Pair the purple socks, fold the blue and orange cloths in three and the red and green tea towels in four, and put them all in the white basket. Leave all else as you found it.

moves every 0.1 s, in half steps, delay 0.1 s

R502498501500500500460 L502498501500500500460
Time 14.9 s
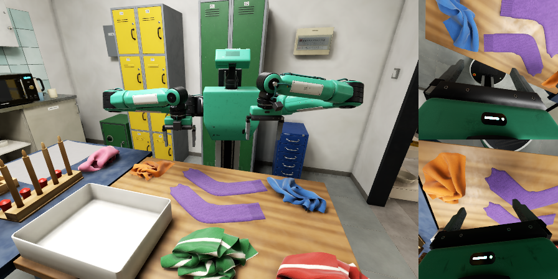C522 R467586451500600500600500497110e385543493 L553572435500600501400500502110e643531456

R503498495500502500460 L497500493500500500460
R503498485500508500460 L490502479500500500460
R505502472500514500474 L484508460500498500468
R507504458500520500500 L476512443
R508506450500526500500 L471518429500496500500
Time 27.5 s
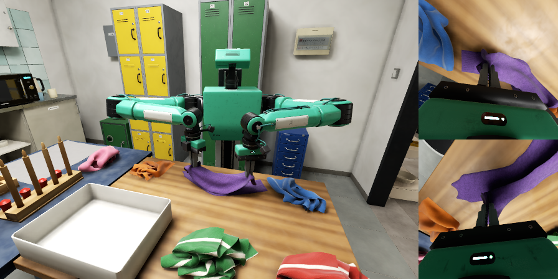C522 R482607441500600500569500427005e397547476 L538607421500600500401500485004e629546446

R506530512 L506530512
R508528517 L509530518
R508528520 L509530523
R509528523 L510528521e511510502
R509528523 L508528520
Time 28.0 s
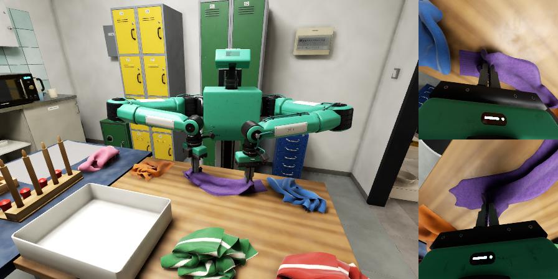C522 R484615445500600500569500427005e397550475 L540615425500600500401500485004e630551446

R510528521 L508526520
R510526521 L510528521
R509522518 L509524518
R508518517 L508518517
R505514513 L505512513
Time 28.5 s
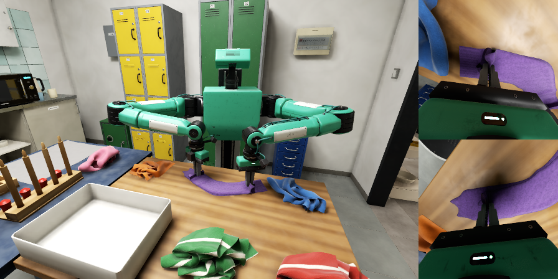C522 R486622450500600500569500427005e397554474 L542623429500600500401500485004e633554446

R503510509 L505510511
hold
hold
hold
R497500508500500500515 L508502503500500500517
R492500512 L514502505
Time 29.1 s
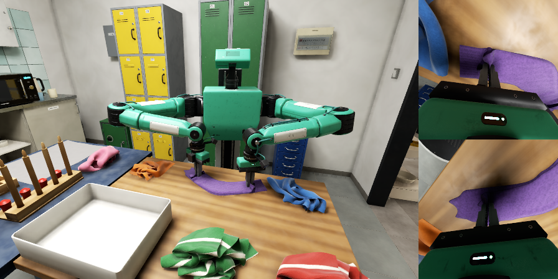C522 R486624451500600500569500427005e398555474 L542624431500600499401500485004e634555447

R493500510 L512500504
hold
hold
hold
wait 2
R497500508500500500516 L509500504500500500516
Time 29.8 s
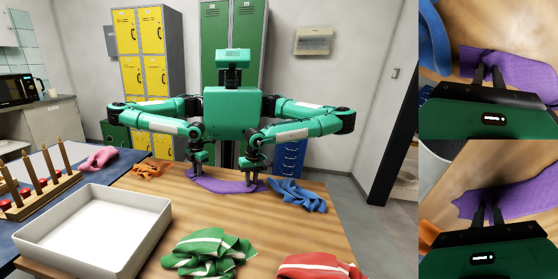C522 R485624452500600500569500427020e396555475 L544624431500600499401500485020e635555447

R491500513 L517500504
hold
L506500502
hold
hold
hold
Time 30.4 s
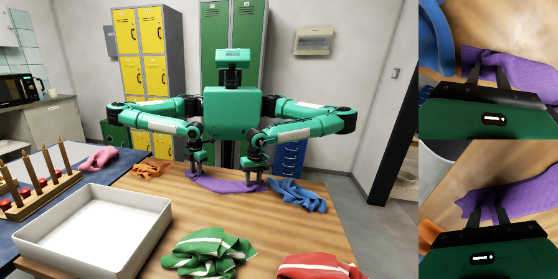C522 R484624454500600500569500427036e395555477 L546624431500600500401500485036e637556448

hold
hold
hold
R499500502
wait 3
R495500507500500500516 L509500504500500500516
R491500513 L515500503
L512500504
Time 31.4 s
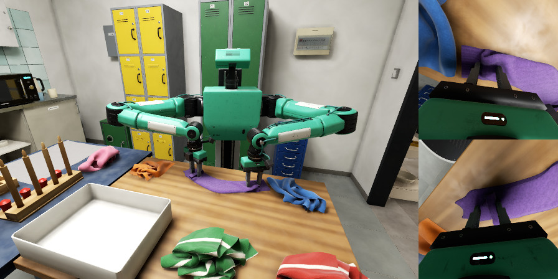C522 R483624454500600500569500427049e395555477 L547624432500600500401500485049e638556448

hold
hold
hold
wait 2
R499488502 L502490501
R499472502e502482501 L502478501
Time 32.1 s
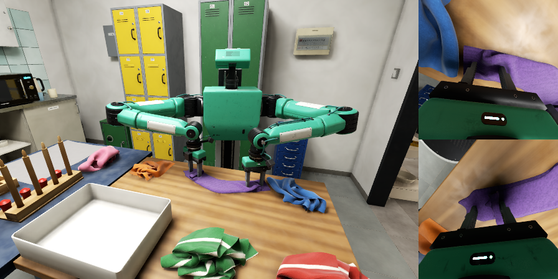C522 R482624455500600500569500427052e394556478 L548624432500600500401500485052e639556449

R501456503e501474503 L502462501
R502446504e503472502 L501450503
R502452501502494501500 L503438502500502500500e504468505
R504462498500490500500 L506428502500506500500e503460507
R513478492500484500500 L516426501500510500500
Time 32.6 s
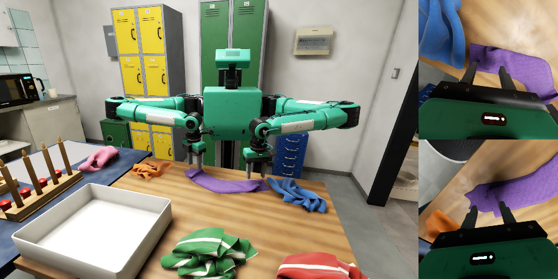C522 R482613455500600500571500429052e393550479 L549612432500600500401500486052e640550450

R523490484500478500500 L529432503500512500500
R533496477500478500500 L544440503500514500500
R539496471500480500500 L552446502500512500500
R543496466500480500500 L559452502500512500500
R544498465500482500500 L564458503500512500500
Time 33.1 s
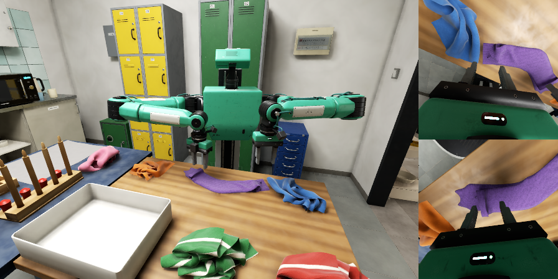C522 R490611449500600500582500443052e399548473 L558596432500600499400500497052e647543456

R547498464500482500500 L567464502501510498500e550494537
R551498462498484499500 L569468502501508498500e546490539
R550498459497486501500 L571474503500508500500
R550498459497486501500 L569478502500508500500
R545498466500488500500 L562482501500508500500
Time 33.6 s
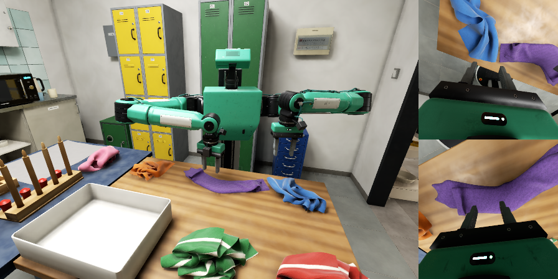C522 R502611439500600500590500456052e412548462 L576588432499600499400500507052e661541466

R536498472500490500500 L549486502501506498500
R526498479498492499500 L537490503501504498500
R517498485498494499500e520494489 L527494504500504500500
R508498491e512496494 L515496503
hold
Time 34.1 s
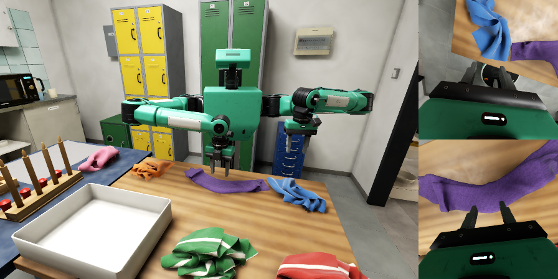C522 R511611432500600500593500463052e421548456 L588585432499600500401499512052e670543475

hold
hold
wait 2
R498498503 L496498502
hold
L496498502
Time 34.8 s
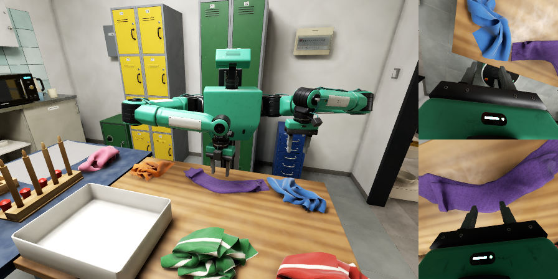C522 R511610432500600500593500463052e421547456 L588585432500600500401500512052e670543475

hold
hold
R502506501500500500510
R504514501500498500500
R506522499500496500500
R506528499500494500500
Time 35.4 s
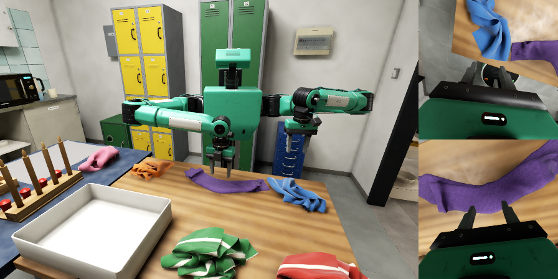C522 R511612432500600500593500464062e422548456 L588585432500600500401500512052e670543475

R504536501500494500500
R504540501500494500500
R502536501
R501528503
R499522502
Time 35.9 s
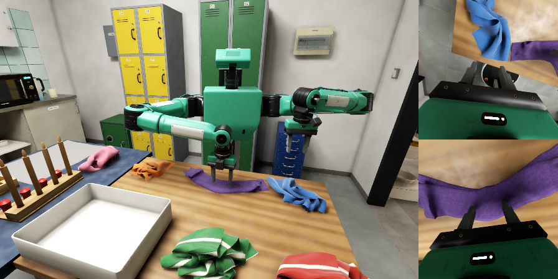C522 R513621431500600500595500468062e424554454 L588585432500600500401500512052e670543475

R499514502
R499506502
R499504502
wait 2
R499504502500500500490
R499504502500500500490
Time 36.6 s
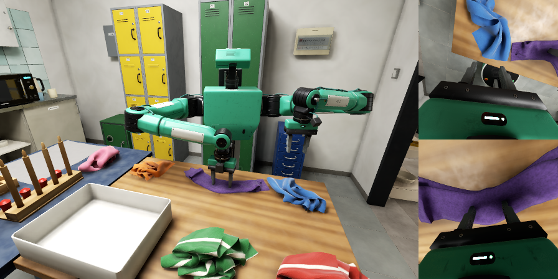C522 R513624431500600500595500468062e424555454 L588585432499600500401500512052e670543475

R499504502500500500490
R499504502500500500493
hold
hold
hold
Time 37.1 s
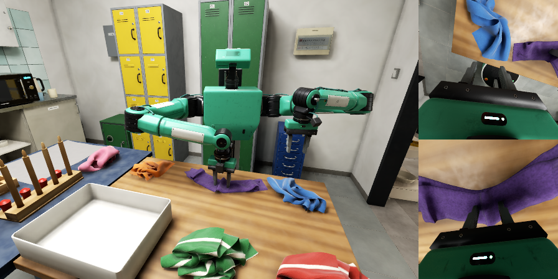C522 R513624431500600500595500468046e424555454 L588585432500600500401500512052e670543475

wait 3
R499504502500500500490
R499504502500500500490
R498504503498500499490
R498504503498500499494
hold
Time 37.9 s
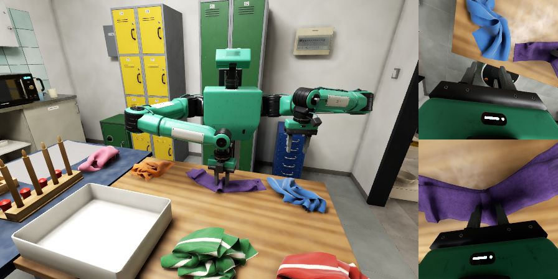C522 R513624431500600499595500468030e424555454 L588585432499600500401500512052e670543475

hold
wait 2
R499504502502500501486
hold
hold
R499504502500500500497
